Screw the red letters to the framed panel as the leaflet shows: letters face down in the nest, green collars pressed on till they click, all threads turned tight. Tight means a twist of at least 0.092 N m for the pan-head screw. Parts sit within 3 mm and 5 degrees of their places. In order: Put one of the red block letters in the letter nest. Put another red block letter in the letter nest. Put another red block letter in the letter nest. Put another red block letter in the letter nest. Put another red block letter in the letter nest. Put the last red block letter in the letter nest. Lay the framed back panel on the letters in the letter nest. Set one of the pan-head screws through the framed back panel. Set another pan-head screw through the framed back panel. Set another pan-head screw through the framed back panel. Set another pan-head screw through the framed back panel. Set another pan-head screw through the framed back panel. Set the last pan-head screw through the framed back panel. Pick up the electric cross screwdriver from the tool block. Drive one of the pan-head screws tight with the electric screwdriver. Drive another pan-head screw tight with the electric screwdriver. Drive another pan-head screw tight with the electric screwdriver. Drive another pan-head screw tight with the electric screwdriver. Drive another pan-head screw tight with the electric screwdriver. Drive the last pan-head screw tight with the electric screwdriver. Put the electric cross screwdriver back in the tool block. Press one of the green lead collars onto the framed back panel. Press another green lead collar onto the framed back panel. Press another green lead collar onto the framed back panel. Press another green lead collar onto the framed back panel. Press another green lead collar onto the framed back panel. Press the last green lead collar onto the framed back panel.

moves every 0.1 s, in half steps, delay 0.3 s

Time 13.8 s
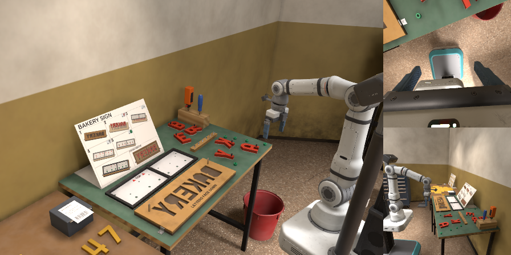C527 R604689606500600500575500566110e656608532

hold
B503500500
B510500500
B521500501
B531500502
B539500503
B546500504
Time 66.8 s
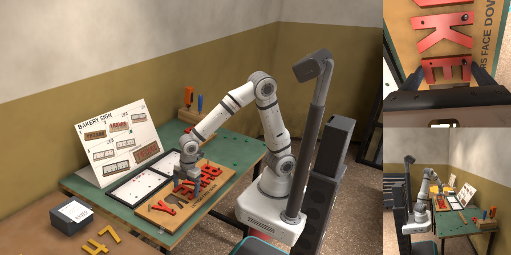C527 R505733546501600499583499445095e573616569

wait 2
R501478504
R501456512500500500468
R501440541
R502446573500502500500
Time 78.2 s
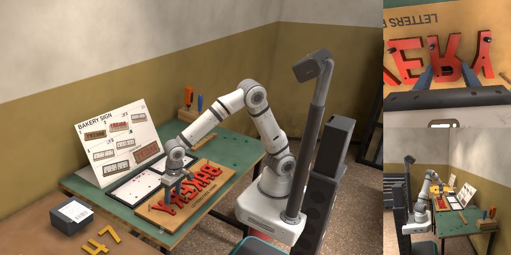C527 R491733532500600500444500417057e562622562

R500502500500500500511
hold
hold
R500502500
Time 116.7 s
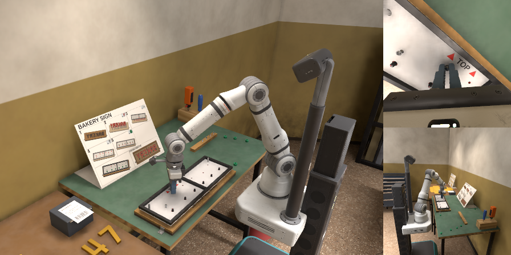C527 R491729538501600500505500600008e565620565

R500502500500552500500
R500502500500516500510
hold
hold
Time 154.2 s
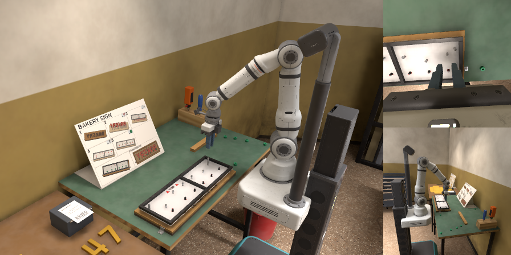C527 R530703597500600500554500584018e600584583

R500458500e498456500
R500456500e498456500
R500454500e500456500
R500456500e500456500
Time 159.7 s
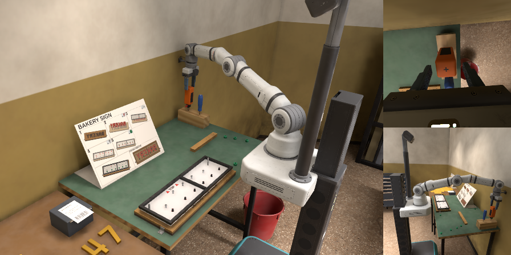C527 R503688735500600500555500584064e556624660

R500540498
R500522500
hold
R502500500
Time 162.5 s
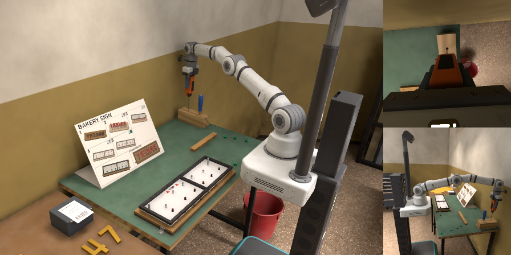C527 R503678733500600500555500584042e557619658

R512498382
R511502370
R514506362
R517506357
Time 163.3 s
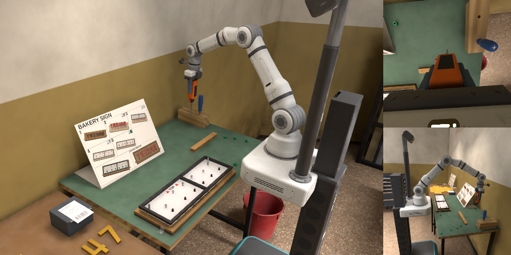C527 R507676688500600501555499584042e567577627

R528504360
R530504362
R532504363
R534506363
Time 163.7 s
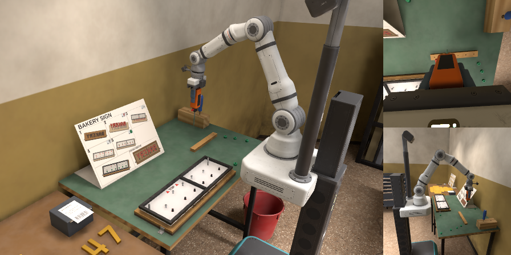C527 R513677656500600501555499584042e574567611

R534506363498500498500
R534504363
R535504365
R537504364
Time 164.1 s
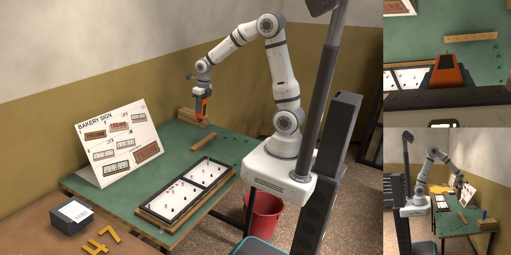C527 R520679632500600501555499584042e582560597

R533512376
R526526398
R515538433
R507542468
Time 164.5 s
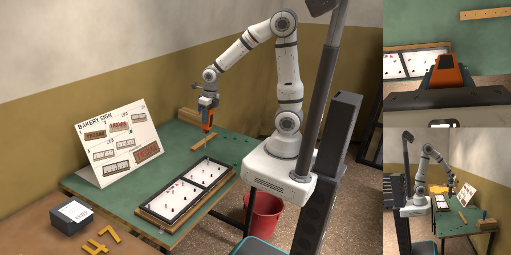C527 R527680606501600501555499584042e591557587

R500532492
R498516500
hold
hold
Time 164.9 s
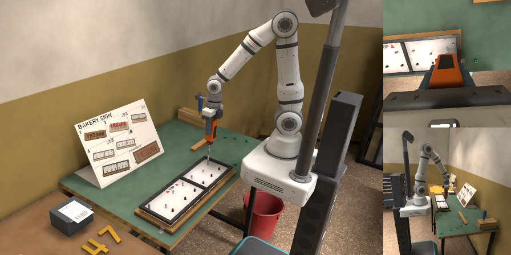C527 R530688597501600500555500584042e588557585

R500498500
R500504502
R502510502500502500500
R502512500
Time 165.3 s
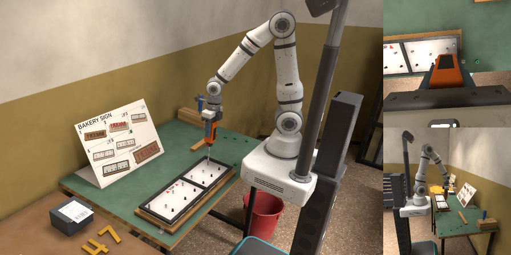C527 R529689597501600500555500584042e587558586

R500512500
R500512500
R502516500
hold
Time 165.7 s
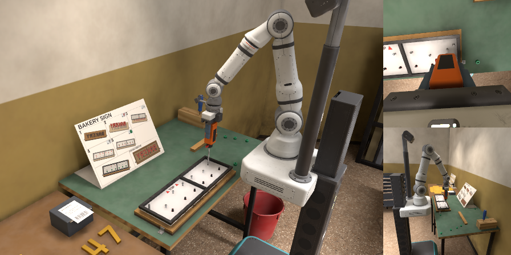C527 R530691597501600500556499583042e585558586

R500514500
R500512500500502500500
hold
R502512500
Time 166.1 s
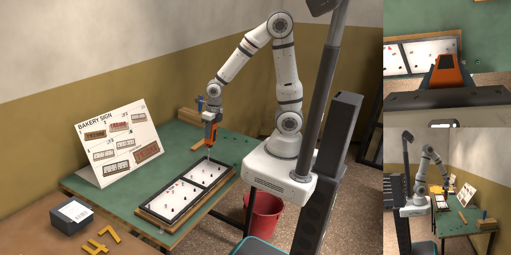C527 R530691597501600500556500583042e585558586

hold
R500512500
R500512500500502500500
hold
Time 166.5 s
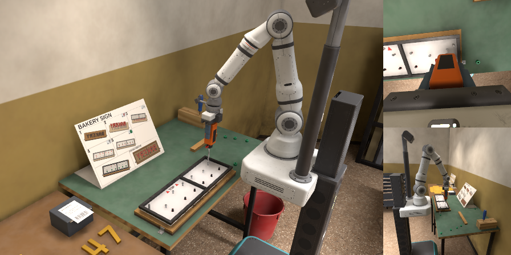C527 R530691597501600500556500583042e584558586

R502512500
R500512500
R500512500
hold
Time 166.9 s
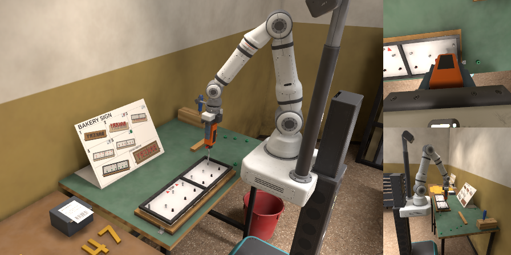C527 R530692597501600500557500582042e584558586

R500512500500502500500
hold
R500512500
hold
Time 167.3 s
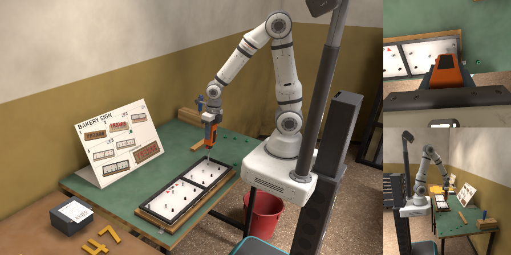C527 R530692597501600500557499582042e583559586

R502512500
hold
R500512500498502500500
R500512500
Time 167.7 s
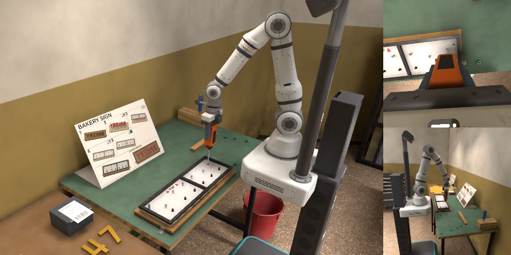C527 R530693597501600500558500582042e583559586

hold
R502512498
R500510500500502500500
R502512500
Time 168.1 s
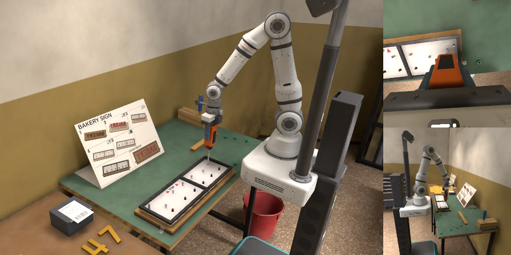C527 R530693597501600500558500581042e582559587

R500512500
hold
R498498500500500500500
hold
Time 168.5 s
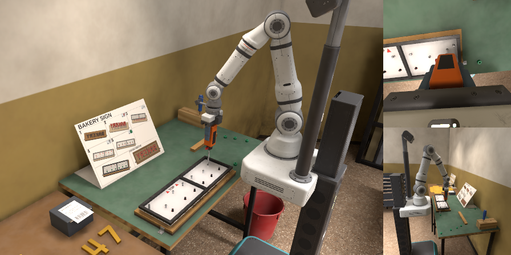C527 R530693597500600500558500581042e582559587

hold
hold
hold
R500498500500492500500
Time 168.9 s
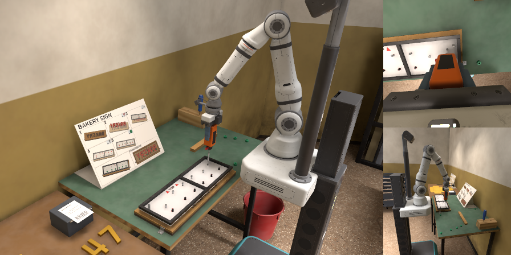C527 R530693597501600499556500583042e583559587

R500498500500482500500
R500498500500484500500
R500494500500492500500
R500478498
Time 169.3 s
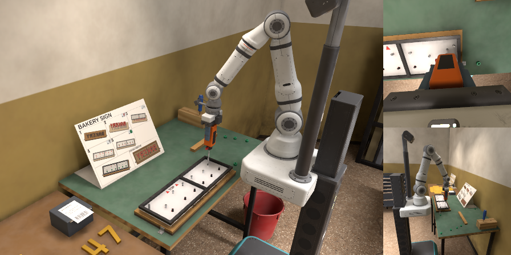C527 R529693597501600500551500586042e583559587

R498462490
R488456464
R480462437
R472478422
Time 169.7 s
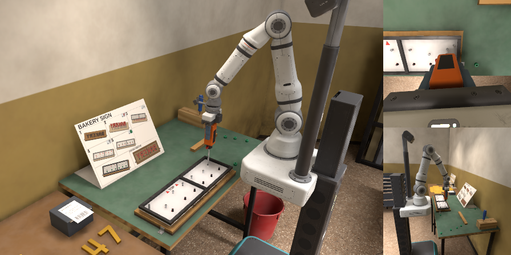C527 R529690596501600500548500588042e586558586

R474496424
R483514451
R493526477
R499520496
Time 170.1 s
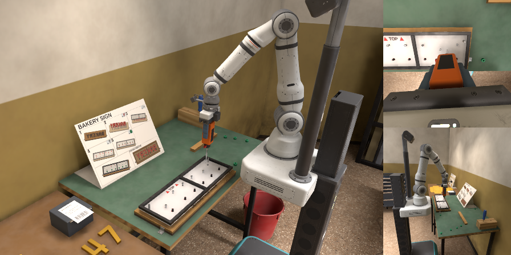C527 R524685581501600500548499588042e587557581

R502508500
R502498500500500502500
hold
hold
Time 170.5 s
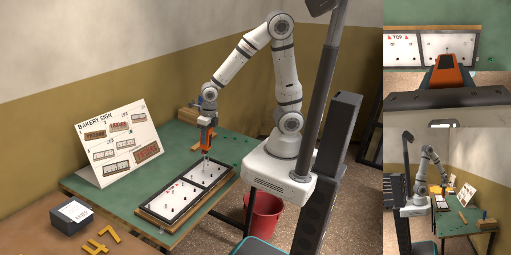C527 R524689580501600500548500588042e583558581

R500502500
R500508500
R500512502
R498512502
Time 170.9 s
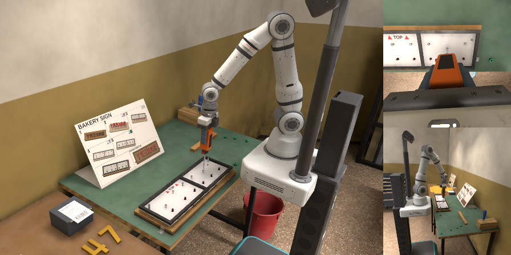C527 R524689580500600500548500588042e583558581

R500512500
R500514500
R500514500500502500500
hold
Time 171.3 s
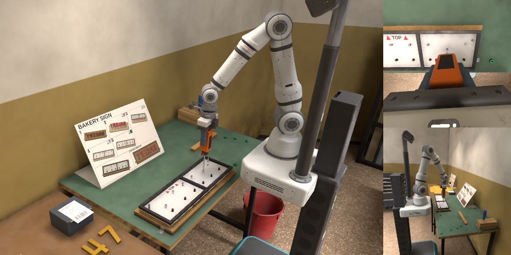C527 R524691580500600500548500588042e581559581

hold
hold
hold
hold
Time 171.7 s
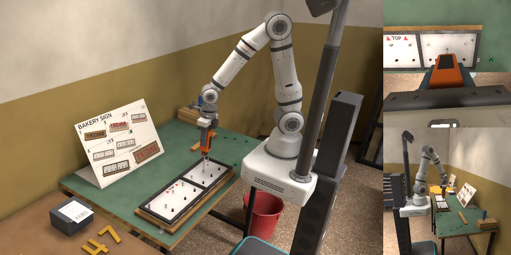C527 R524691580500600500549500587042e581559581

R500512500500502500500
R500512500
R500512500
R502512500
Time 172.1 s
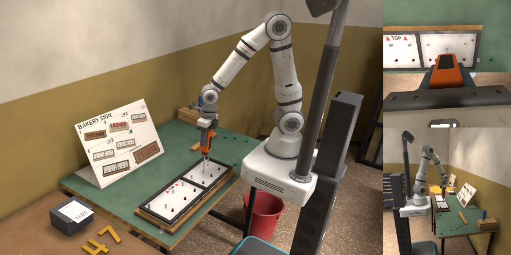C527 R524692580500600500550500587042e581559581

R500512500
R500512500500502500500
R500512500
hold
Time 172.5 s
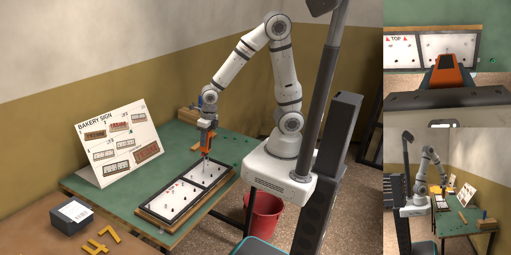C527 R524692580500600500550500587042e580559581

R502512500
R500512500
R500512500
R500512500500502500500
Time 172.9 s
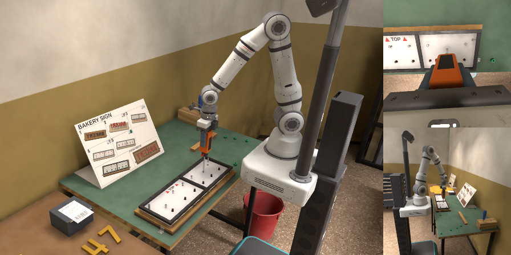C527 R524692580500600500550500586042e580559581

hold
R500512500
R500512500
R500512500
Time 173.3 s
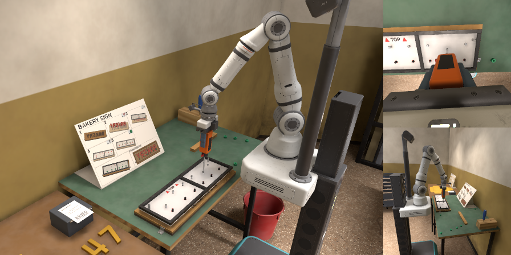C527 R524693580500600500551500586042e580559581

R500512500500502500500
R500512500
hold
R500512500
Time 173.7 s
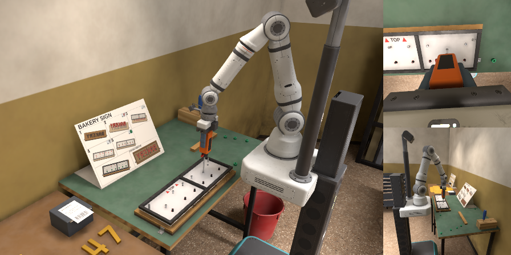C527 R524693580500600500551500586042e579560581

hold
hold
R498498500500500500500
hold
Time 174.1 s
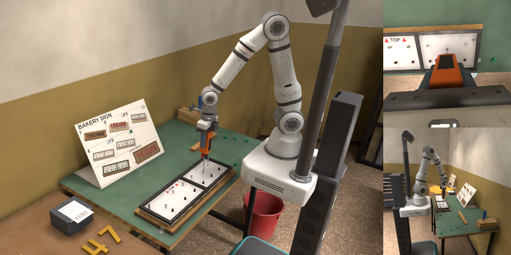C527 R524693580500600500551500586042e579560581

hold
hold
hold
R500498500500494500500
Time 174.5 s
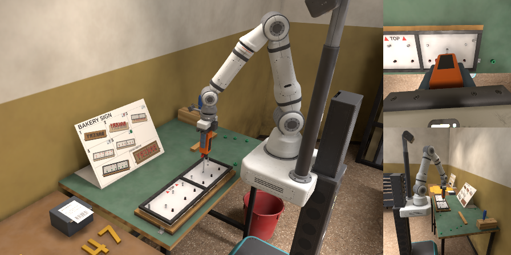C527 R524693580501600500549500587042e579560581

R500498500500482500500
R500498500500484500500
R500494500
R498478498500498502500
R492462494
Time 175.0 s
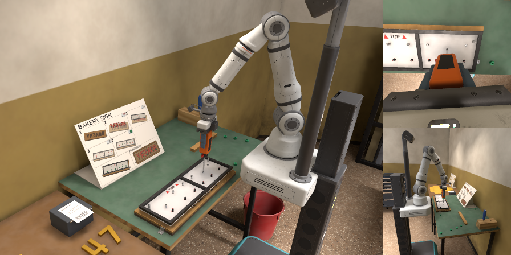C527 R524693580501600500542500591042e579560581

R474456475500498500500
R453462455
R438480442
R440496446
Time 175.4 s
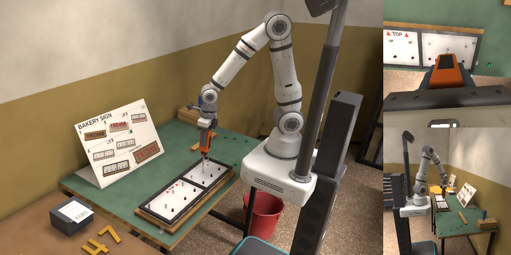C527 R522688578500600500541500591042e583559580

R461514466
R482524486
R498520498
hold
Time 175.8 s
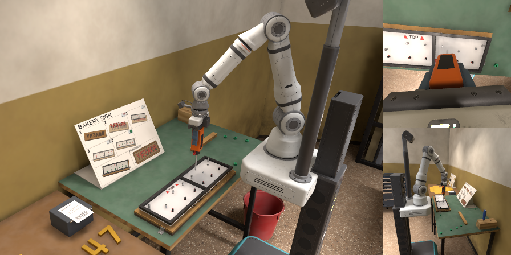C527 R511686569501600500540499592042e575561577

hold
hold
hold
R502502500
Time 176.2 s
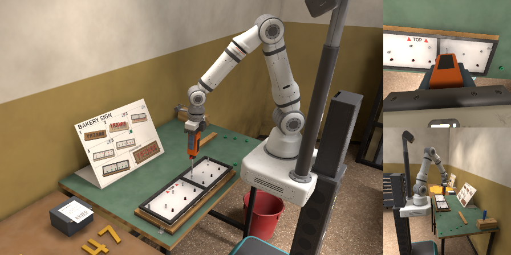C527 R510689568501600500540500592042e573562576

R502506500
R502512500
R500514500500502500500
R500514500
R502514500
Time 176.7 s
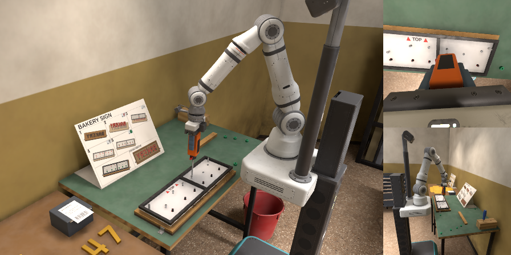C527 R510691568500600500540500592042e572562576

hold
hold
hold
R502514500500502500500
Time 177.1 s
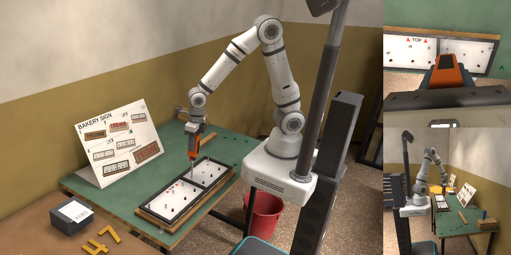C527 R510691568500600500541500591042e572562576

R502514500
hold
hold
R500514502
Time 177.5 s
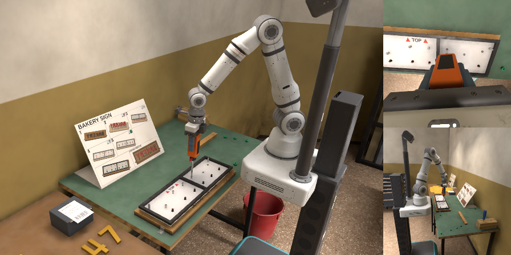C527 R511691568500600500542500591042e572563576

hold
R500512500500502500500
R500512500
R500512500
